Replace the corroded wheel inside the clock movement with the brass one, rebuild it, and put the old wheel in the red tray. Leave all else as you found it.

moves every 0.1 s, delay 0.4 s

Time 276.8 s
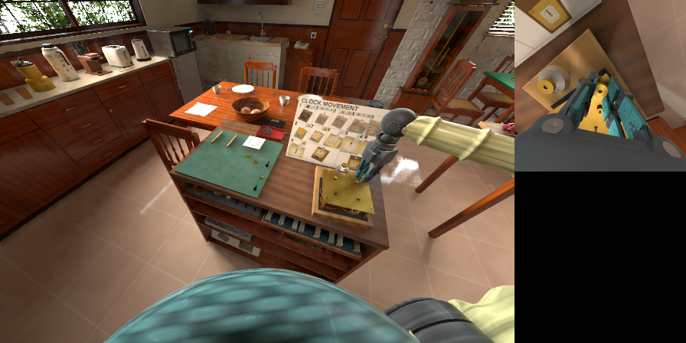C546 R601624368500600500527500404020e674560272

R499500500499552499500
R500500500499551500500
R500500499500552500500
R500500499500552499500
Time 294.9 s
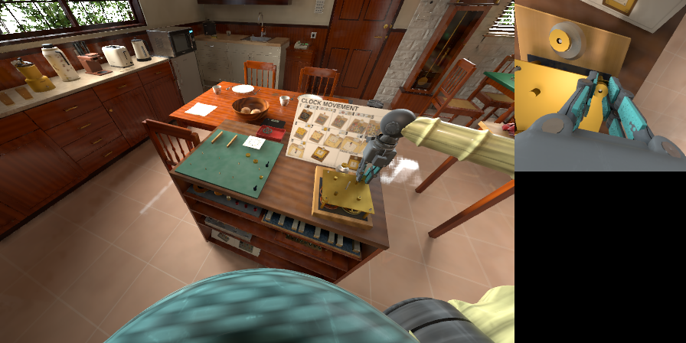C546 R601624368500600500592500460019e674560273

R499499500499550500500
R499499500500549500500
R499499500500550499500
R499499499499550499500
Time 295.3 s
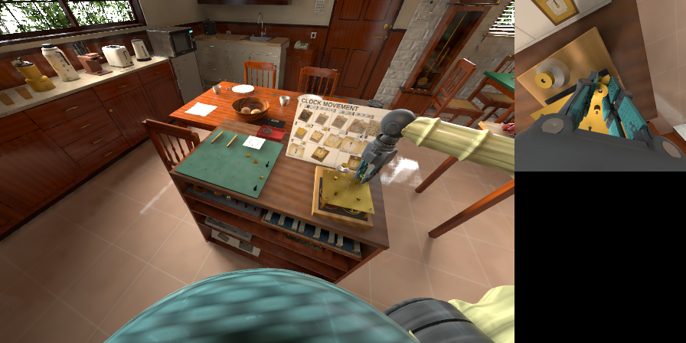C546 R601624368500600500540500408019e674560273

R499499499499549500500
R499499499500550500500
R499499499500550500500
R499499499499550500500
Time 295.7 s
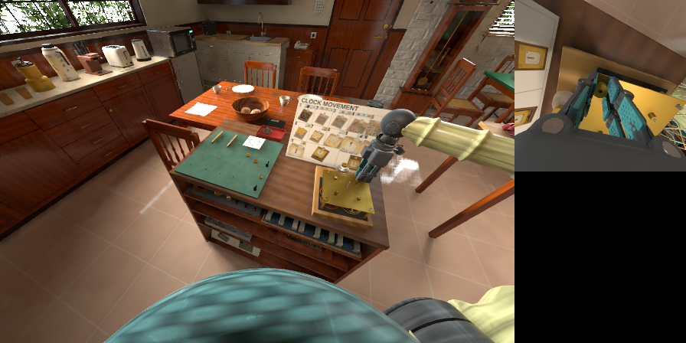C546 R601624368500600500466500406019e674560273

R499499499499550500500
R499499499499550499500
R499499499499550499500
R499499499500550500500e499501501
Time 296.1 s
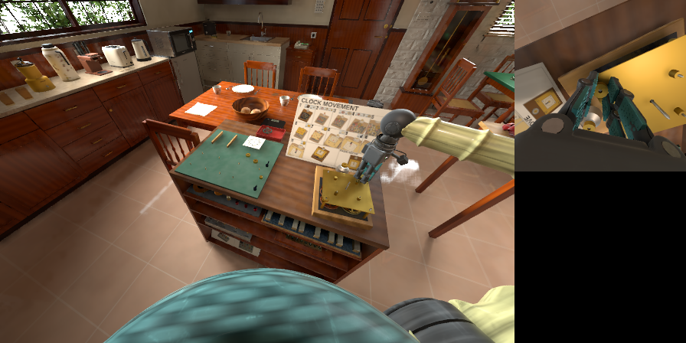C546 R601624368500600501411500455019e674560272

R499499499500550500500
R499499499500550500500
R498499499499550500500
R498499499499550500500e499499502
